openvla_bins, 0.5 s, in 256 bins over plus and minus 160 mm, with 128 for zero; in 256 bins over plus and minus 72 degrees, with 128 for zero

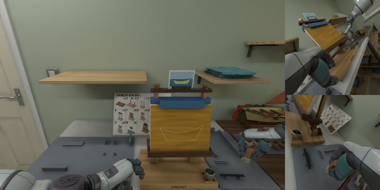R 519 286 643, -2 93 38, -60 -31 73, 18, tips 21 39 153, 33 77 154, 9 77 154. L -34 339 519, 37 67 65, -60 70 -38, 38, tips 22 -29 154, 34 -87 155, 9 -87 155. Base. Head 0 20. Camera 1389, 0 -94 -34

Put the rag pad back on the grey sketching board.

131 142 135 127 126 127 6 128 128 128 128 128 128 128 128 128 128 128 128 128 128 128 81 128 128 128 128 128 128 128 128 128 128 128 128 128 128
